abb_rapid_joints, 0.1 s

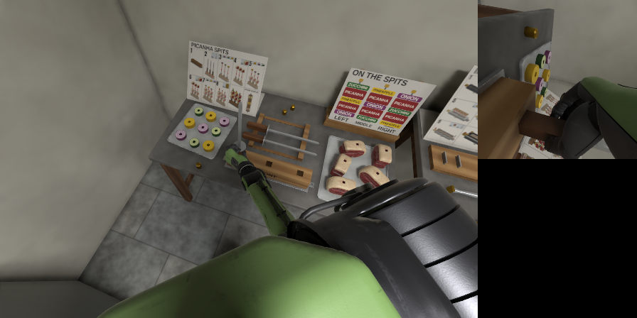R joints 2 2 64 5 -69, 558 -221 127, 69 -58 -43, 66 75 5, 20, tips 16 28 124, 25 63 125, 7 64 125, -10 43 56. Torso joints 877. Base. Camera 111 -27 895, 46 -20 -87, -40 -92 0
MoveAbsJ [2.0,2.4,64.3,5.2,-69.0], vmax, fine, tool0;
g_MoveTo 20.0;
Set_thumb [16.1,28.4,123.9];
Set_index [24.6,63.0,125.2];
Set_middle [7.3,63.8,124.8];
Set_ring [-10.2,43.0,56.0];
Set_torso [876.7];
Set_base [0.0,0.0,0.0];

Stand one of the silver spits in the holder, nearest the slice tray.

MoveAbsJ [4.3,2.3,56.5,10.7,-69.2], vmax, fine, tool0;
g_MoveTo 5.1;
Set_thumb [18.5,59.4,110.9];
Set_index [20.6,46.1,118.2];
Set_middle [6.0,50.1,118.6];
Set_ring [-10.2,43.0,56.1];
Set_base [0.2,0.0,0.0];
